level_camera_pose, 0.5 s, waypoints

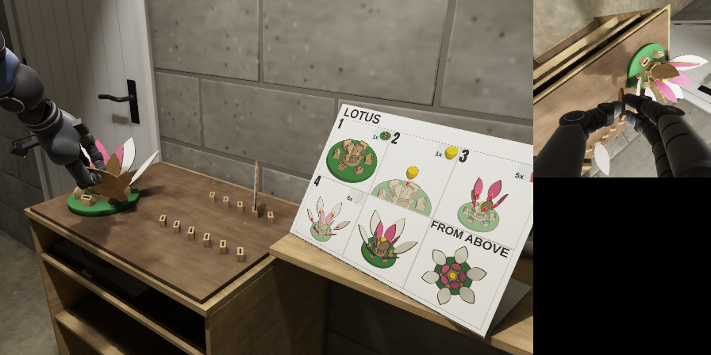R -362 340 844, 12 79 60, -34 -53 77, 0, tips 0 -10 176, 15 10 177, -15 10 177. Base. Camera 511, 0 38 93, 100 -1 0
R410585461512579560466447577000t500500500i500500500m500500500 B500500500

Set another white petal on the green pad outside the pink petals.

R384587469508569572516428568000t500524487i500482491m500483492 B500500499
